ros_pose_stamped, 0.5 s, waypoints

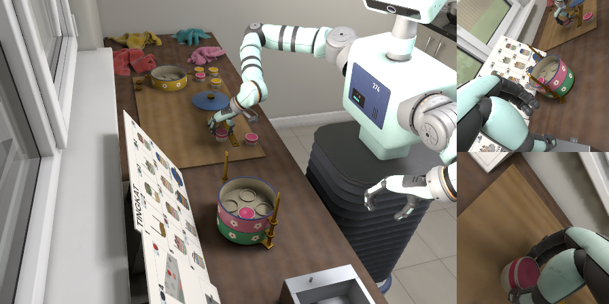R 491 -207 64, -5 -17 -99, 97 -25 0, 38, tips 13 12 104, 18 63 105, 3 63 106. L 316 399 274, 6 -6 -100, -70 71 -9, 38, tips 13 -14 104, 18 -65 105, 4 -65 105. Base. Camera 781 778 796, -24 -74 -62, -96 27 5
right_pose: {position: {x: 0.4908, y: -0.2070, z: 0.0644}, orientation: {x: 0.789, y: 0.608, z: -0.069, w: 0.052}}
right_gripper: {position: 0.0384}
right_thumb: {thumb_x: 0.0128, thumb_y: 0.0121, thumb_z: 0.1044}
right_index: {index_x: 0.0180, index_y: 0.0632, index_z: 0.1053}
right_middle: {middle_x: 0.0030, middle_y: 0.0629, middle_z: 0.1056}
left_pose: {position: {x: 0.3161, y: 0.3992, z: 0.2740}, orientation: {x: -0.378, y: 0.925, z: -0.040, w: 0.015}}
left_gripper: {position: 0.0376}
left_thumb: {thumb_x: 0.0130, thumb_y: -0.0144, thumb_z: 0.1043}
left_index: {index_x: 0.0177, index_y: -0.0647, index_z: 0.1055}
left_middle: {middle_x: 0.0036, middle_y: -0.0646, middle_z: 0.1051}
base: {forward: 0.0000, left: 0.0000, turn_left: 0.000}

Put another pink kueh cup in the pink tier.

right_pose: {position: {x: 0.4922, y: -0.1580, z: 0.1646}, orientation: {x: 0.790, y: 0.607, z: -0.067, w: 0.050}}
right_gripper: {position: 0.0233}
right_thumb: {thumb_x: 0.0133, thumb_y: 0.0235, thumb_z: 0.1035}
right_index: {index_x: 0.0175, index_y: 0.0566, index_z: 0.1042}
right_middle: {middle_x: 0.0031, middle_y: 0.0584, middle_z: 0.1046}
left_pose: {position: {x: 0.3161, y: 0.3990, z: 0.2741}, orientation: {x: -0.378, y: 0.925, z: -0.043, w: 0.017}}
left_gripper: {position: 0.0378}
left_thumb: {thumb_x: 0.0131, thumb_y: -0.0141, thumb_z: 0.1044}
left_index: {index_x: 0.0177, index_y: -0.0646, index_z: 0.1056}
left_middle: {middle_x: 0.0036, middle_y: -0.0650, middle_z: 0.1053}
base: {forward: 0.0001, left: 0.0005, turn_left: 0.000}
